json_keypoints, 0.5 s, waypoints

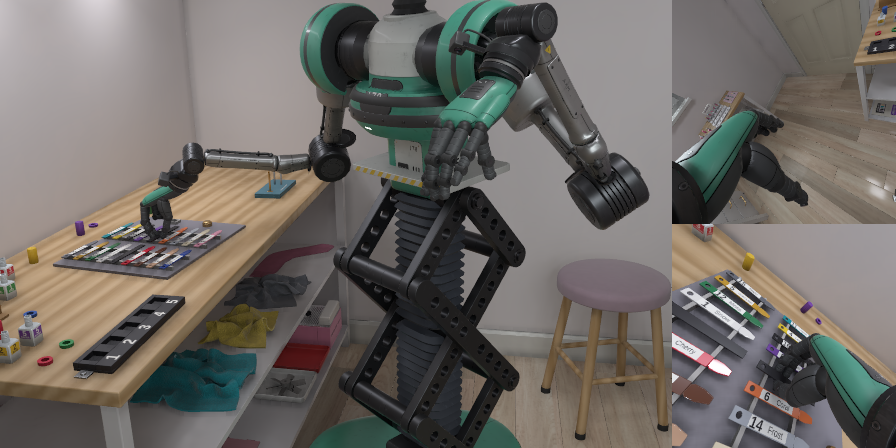R 350 -559 26, 2 -3 -100, 54 -84 3, 9, tips 15 34 124, 23 59 125, 7 59 125, -10 40 64, -21 39 58. L 322 404 333, 0 0 -100, -100 0 0, 96, tips 15 12 123, 21 -106 124, 4 -106 125, -13 -107 122, -28 -104 102. Base. Camera 1012 1027 576, -58 -75 -31, -79 62 -4
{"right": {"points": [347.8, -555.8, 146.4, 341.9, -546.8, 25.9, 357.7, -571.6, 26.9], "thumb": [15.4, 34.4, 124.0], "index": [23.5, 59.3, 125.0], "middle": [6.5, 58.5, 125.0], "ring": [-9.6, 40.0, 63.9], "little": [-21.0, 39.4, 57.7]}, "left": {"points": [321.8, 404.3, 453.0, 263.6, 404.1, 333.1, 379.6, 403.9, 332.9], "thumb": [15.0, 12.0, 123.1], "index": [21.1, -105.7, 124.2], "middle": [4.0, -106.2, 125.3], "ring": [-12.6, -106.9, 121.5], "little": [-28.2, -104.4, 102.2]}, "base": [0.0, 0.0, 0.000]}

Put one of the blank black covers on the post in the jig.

{"right": {"points": [318.7, -568.1, 196.9, 315.4, -563.2, 76.6, 326.1, -580.0, 77.3], "thumb": [16.6, 50.1, 118.9], "index": [22.6, 50.7, 122.3], "middle": [5.5, 50.5, 122.0], "ring": [-9.5, 39.9, 58.4], "little": [-20.5, 39.4, 53.4]}, "left": {"points": [321.9, 404.4, 452.9, 263.6, 404.2, 333.0, 379.6, 404.1, 332.8]}, "base": [0.2, 0.0, 0.000]}
